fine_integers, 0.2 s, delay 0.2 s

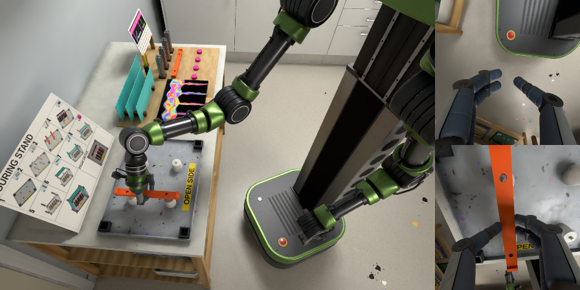R 689 -78 888, -2 -4 -100, -45 -89 4, 17, tips 0 -17 144, 12 18 146, -12 18 146. L 147 223 602, 5 0 -100, -100 0 -5, 20, tips 0 19 145, 12 -18 146, -12 -18 146. Base. Camera 597 399 1748, -20 -54 -82, -93 37 -2
68949,-7822,88797,30170,-7136,-88,1726,0,-1658,14380,1151,1778,14601,-1152,1779,14606,14671,22337,60224,-21987,21984,-500,1976,0,1910,14533,1152,-1776,14646,-1152,-1776,14646,0,0,0

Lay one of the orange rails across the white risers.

68991,-7819,88490,30183,-7165,-34,233,0,1158,12962,1152,-911,13304,-1152,-913,13311,14694,22351,60212,-21986,21985,-484,1985,0,1958,14613,1152,-1763,14696,-1152,-1763,14696,9,3,4
